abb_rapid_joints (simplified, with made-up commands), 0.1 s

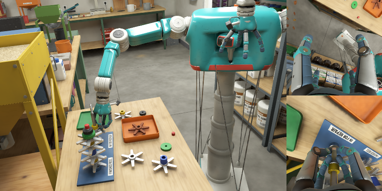R joints 41 81 -69 74 87 -53 1, 431 -628 940, 14 -13 -98, 99 7 13, 16, tips 0 -14 122, 14 0 122, 0 15 122, -17 0 122. L joints 111 24 -68 75 -70 101 -13, 418 -18 1305, 0 0 -100, 0 -100 0, 126, tips 0 73 123, 73 0 123, 0 -73 123, -73 0 123. Torso joints 593. Base. Camera 1358 -209 1597, -87 -19 -46, -17 98 -8
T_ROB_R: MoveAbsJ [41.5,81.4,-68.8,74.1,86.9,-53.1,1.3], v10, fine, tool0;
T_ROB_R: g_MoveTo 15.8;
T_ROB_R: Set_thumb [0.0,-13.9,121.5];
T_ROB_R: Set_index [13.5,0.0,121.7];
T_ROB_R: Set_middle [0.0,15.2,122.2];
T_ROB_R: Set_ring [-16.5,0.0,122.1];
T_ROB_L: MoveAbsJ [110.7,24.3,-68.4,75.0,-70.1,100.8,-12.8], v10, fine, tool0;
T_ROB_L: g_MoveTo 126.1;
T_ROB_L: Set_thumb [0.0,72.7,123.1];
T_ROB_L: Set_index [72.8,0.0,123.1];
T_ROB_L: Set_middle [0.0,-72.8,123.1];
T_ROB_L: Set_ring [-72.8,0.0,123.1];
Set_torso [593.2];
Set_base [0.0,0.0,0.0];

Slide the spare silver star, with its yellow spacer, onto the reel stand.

T_ROB_R: MoveAbsJ [41.5,77.9,-72.2,69.7,87.4,-49.3,0.2], v200, fine, tool0;
T_ROB_R: g_MoveTo 0.9;
T_ROB_R: Set_thumb [-1.0,1.2,113.0];
T_ROB_R: Set_index [-8.6,3.0,108.4];
T_ROB_R: Set_middle [-3.0,-13.8,101.3];
T_ROB_R: Set_ring [13.5,2.0,99.1];
T_ROB_L: MoveAbsJ [110.7,24.2,-68.4,74.8,-70.1,100.9,-12.9], v10, fine, tool0;
Set_base [0.2,0.0,0.0];
